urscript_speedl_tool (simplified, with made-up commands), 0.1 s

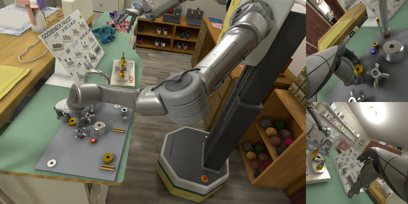R -132 448 1216, -40 79 -47, -52 -62 -59, 104, tips 9 -10 133, 25 112 135, 6 113 135, -11 113 131. L -267 615 537, 0 100 0, 90 0 -44, 47, tips 13 -19 134, 26 -82 136, 7 -83 135, -11 -43 71. Base. Camera 1479, 8 66 75, 99 -12 0

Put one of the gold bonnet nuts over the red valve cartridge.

right: speedl(in_tool([0.000, 0.000, 0.000, 0.00, 0.00, 0.00]), a=5)
right: rq_move(0)
right: set_thumb([0.000, 0.000, 0.000])
right: set_index([0.000, 0.000, 0.000])
right: set_middle([0.000, 0.000, 0.000])
right: set_ring([0.000, 0.000, 0.000])
left: speedl(in_tool([0.000, 0.000, 0.000, 0.00, 0.00, 0.00]), a=5)
left: rq_move(171)
left: set_thumb([0.000, 0.000, 0.000])
left: set_index([0.000, 0.014, 0.000])
left: set_middle([0.000, 0.010, 0.000])
left: set_ring([0.000, 0.000, 0.000])
set_base([0.000, 0.000, 0.00])
